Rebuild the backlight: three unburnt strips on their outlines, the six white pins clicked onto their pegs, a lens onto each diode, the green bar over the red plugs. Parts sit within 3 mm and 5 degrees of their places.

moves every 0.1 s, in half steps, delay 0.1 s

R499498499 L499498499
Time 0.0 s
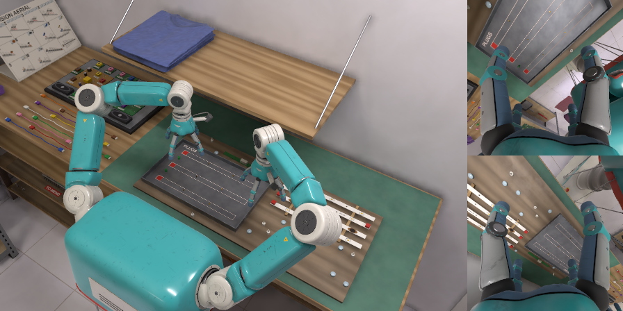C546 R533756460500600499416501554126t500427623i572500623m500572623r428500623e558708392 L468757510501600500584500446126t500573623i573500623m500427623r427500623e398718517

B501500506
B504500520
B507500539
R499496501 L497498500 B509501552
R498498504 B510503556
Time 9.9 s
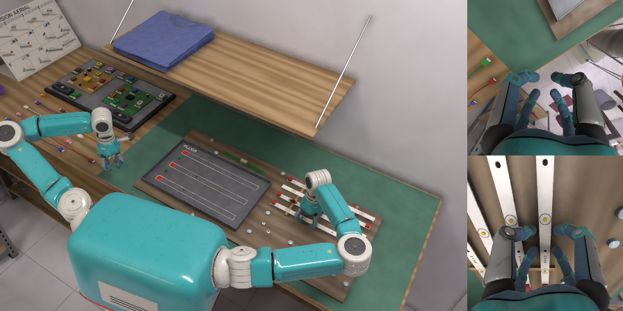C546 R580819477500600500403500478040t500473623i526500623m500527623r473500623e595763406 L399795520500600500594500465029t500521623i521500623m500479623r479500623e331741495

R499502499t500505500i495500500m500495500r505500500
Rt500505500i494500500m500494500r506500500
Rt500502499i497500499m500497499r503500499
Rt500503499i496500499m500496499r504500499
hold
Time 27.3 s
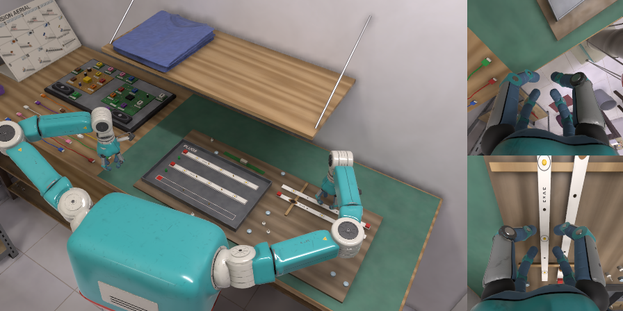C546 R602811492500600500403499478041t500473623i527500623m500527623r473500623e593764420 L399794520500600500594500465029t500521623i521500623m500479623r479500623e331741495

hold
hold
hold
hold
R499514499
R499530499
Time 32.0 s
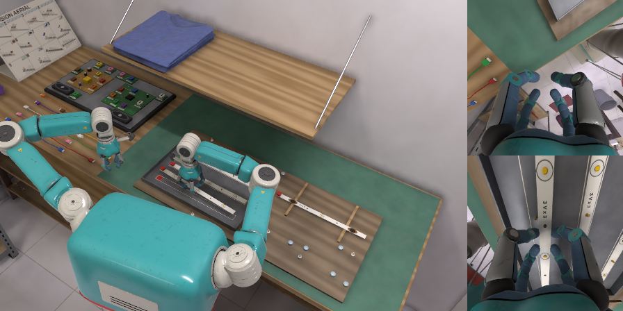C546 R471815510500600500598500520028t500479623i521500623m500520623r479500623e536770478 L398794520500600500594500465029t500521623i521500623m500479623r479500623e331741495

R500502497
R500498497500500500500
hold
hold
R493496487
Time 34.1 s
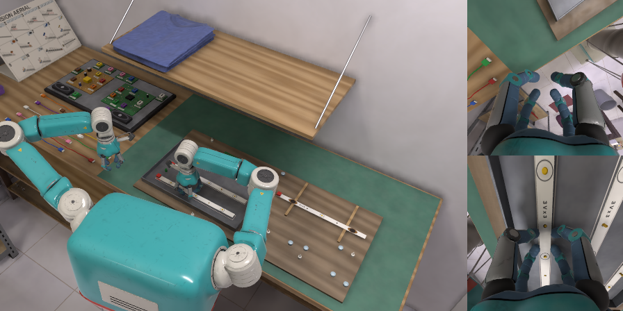C546 R470819507500600500597500522028t500479623i521500623m500521623r480500623e536772478 L398794520500600500594500465029t500521623i521500623m500479623r479500623e331741495

Rt500497500i502500500m500502500r497500500
R500498497t500496500i504500500m500504500r496500500
R501486499t500496500i504500500m500504500r496500500
R502474496i504500500m500504500r496500500
R503462483t500498500m500502500
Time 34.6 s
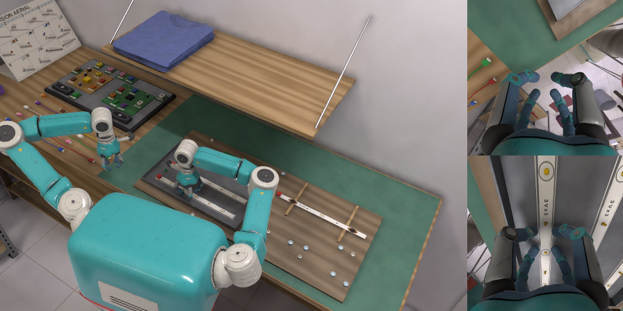C546 R470817507500600500597500522036t500475623i524500622m500525622r476500622e536771478 L399794520500600500594500465029t500521623i521500623m500479623r479500623e331741495

R508458462t500503501i497500501m500497501r503500501
R514468434t500511501i490500501m500490501r510500501
R521484411t500511500i489500500m500489500r511500500
R519494410t500503499i495500499m500495499r505500499
R516496421t500503500i497500500m500497500r504500500
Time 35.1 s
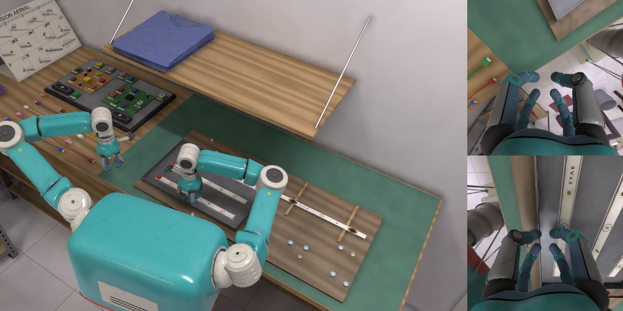C546 R474811489500600500597500522019t500484623i516500623m500517623r484500623e544768475 L399794520500600500594500465029t500521623i521500623m500479623r479500623e331741495

R511498442t500503499i497500499m500497499r504500499
R508498465
R503498483t500501499m500498499r502500499
Rt500501500i497500499m500498499r502500499
Ri499500500m500499500
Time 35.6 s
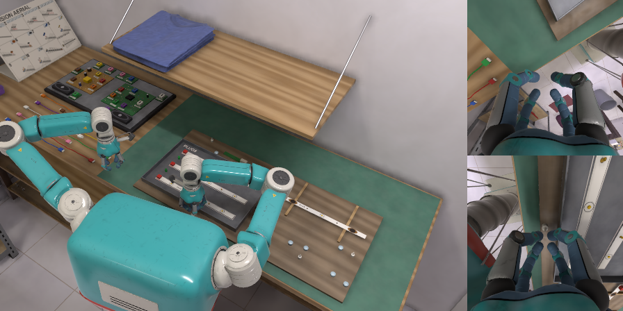C546 R476811481500600500597500522013t500487622i513500622m500514622r488500622e547769474 L398794520500600500594500465029t500521623i521500623m500479623r479500623e331741495

Rt500501500i499500500m500499500
Rt500499501i501500501m500501501r498500501
hold
Ri501500501
hold
R499500499t500502500i498500500m500498500r502500500
R496512501t500504498i495500498m500496498r504500498
R494524503t500502500i498500500m500498500r502500500
R494526503t500503499i496500499m500497499r503500499
R497522500t500502501i498500501m500499501r501500501
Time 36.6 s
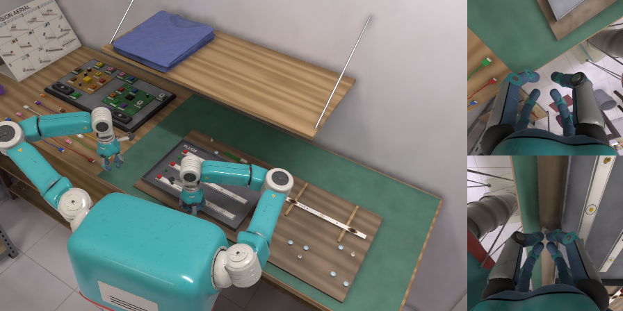C546 R475815481500600500597500522010t500489623i511500623m500512622r488500622e547771474 L398794520500600500594500465029t500521623i521500623m500479623r479500623e331741495

R499514499t500504501i496500501m500497501r503500501
R500508497t500504501i496500501m500497501r503500501
Rt500505500i495500500m500496500r504500500
R500500500t500505499i494500499m500495500r505500500
Rt500502499i497500498m500498499r502500499
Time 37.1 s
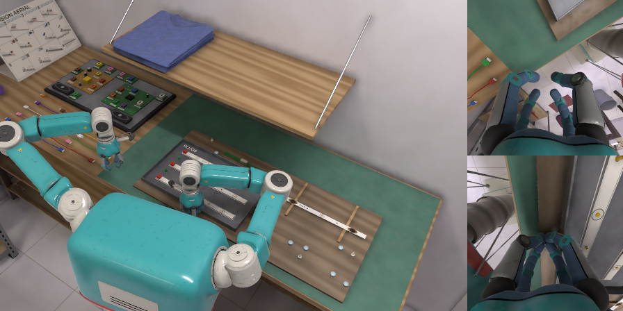C546 R475818481500600500597500522002t500493624i507500624m500509624r491500624e547773474 L398794520500600500594500465029t500521623i521500623m500479623r479500623e331741495

Rt500504497i493500496m500494496r506500496
Ri494500496
hold
R500496497
R500488497
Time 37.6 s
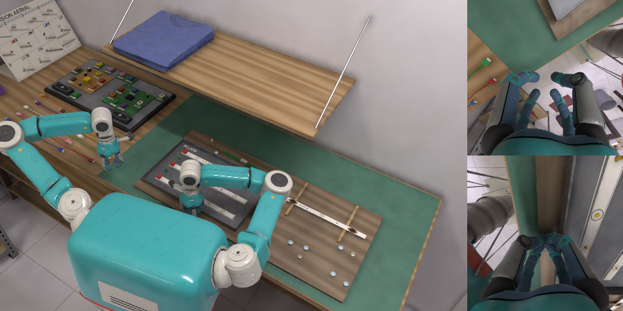C546 R475818482500600500597500522001t500494623i506500623m500508623r492500623e547773474 L398794520500600500594500465029t500521623i521500623m500479623r479500623e331741495

R497476500
R496462510
R491454522
R483462546
R474478569
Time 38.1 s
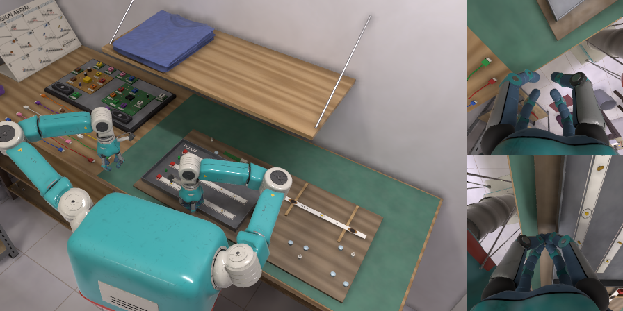C546 R474810485500600500597500522001t500494623i506500623m500508623r492500623e544767475 L399794520500600500594500465029t500521623i521500623m500479623r479500623e331741495

R471490580
R470496581
R473500573
R477504560
R486508541
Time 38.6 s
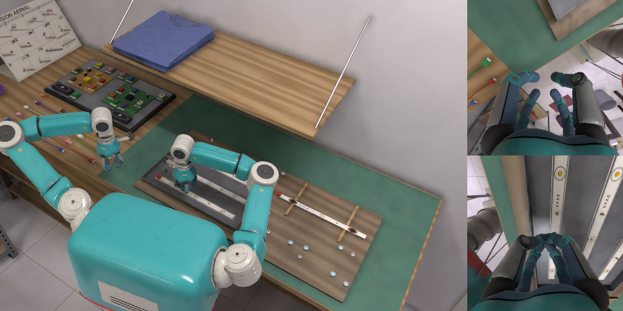C546 R466809505500600499597500522001t500494623i506500623m500508623r492500623e532766479 L398794520500600500594500465029t500521623i521500623m500479623r479500623e331741495

R492510521
R497506508
hold
R499498499
hold
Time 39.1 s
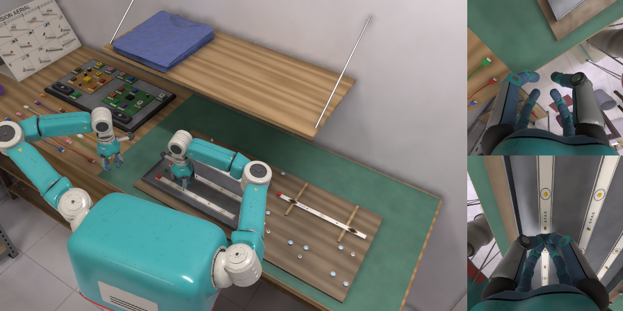C546 R465811510500600500597500522001t500494623i506500623m500508623r492500623e530767479 L398794520500600500594500465029t500521623i521500623m500479623r479500623e331741495

hold
R496506501
R493514504
R494516503
R497510500
R500506500
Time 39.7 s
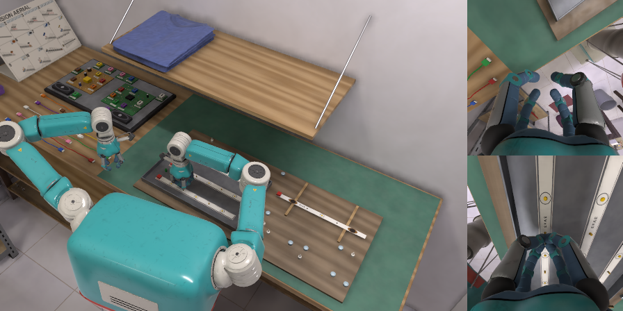C546 R464814511500600500597500522001t500494623i506500623m500508623r492500623e529768479 L398794520500600500594500465029t500521623i521500623m500479623r479500623e331741495

R500506500
R499508499
R500512497
R500516497
R500520497t500503499i496501498m499495498
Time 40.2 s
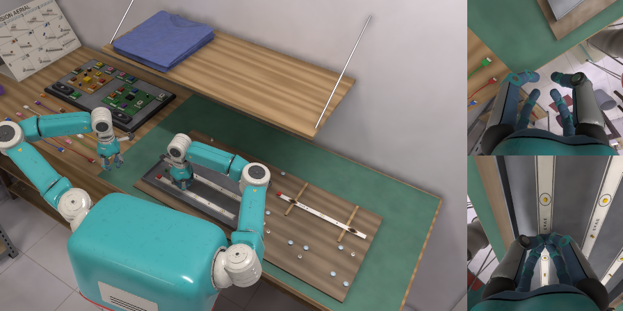C546 R464816511500600500597500522001t500494623i506500623m500508623r492500623e529769479 L398794520500600500594500465029t500521623i521500623m500479623r479500623e331741495

R501524499
R501526499t500504498i494500497
R500522500
R501522499
hold
hold
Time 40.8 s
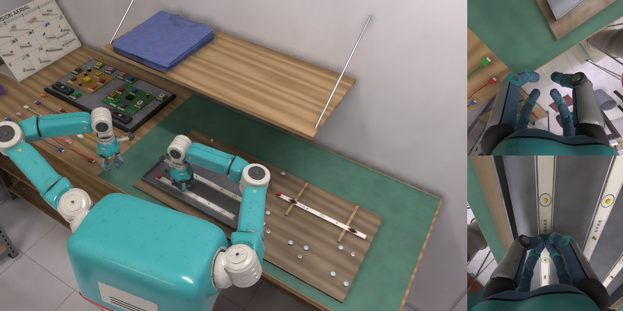C546 R464817511500600501597500522001t500494623i506500623m500508623r491500622e529770479 L398794520500600500594500465029t500521623i521500623m500479623r479500623e331741495

R501510499t500502499i497500499m500497499r503500499
R503496497t500500501i499500500m500499500r501500500
R512476492t500498500i502500500m500502500r498500500
R526460484500502500500t500497500i503500500m500503500r497500500
R553464466500504500500t500497499i503500499m500505500r495500500
R578482451500504500500t500495499i505500499m500505500r495500500e584506478
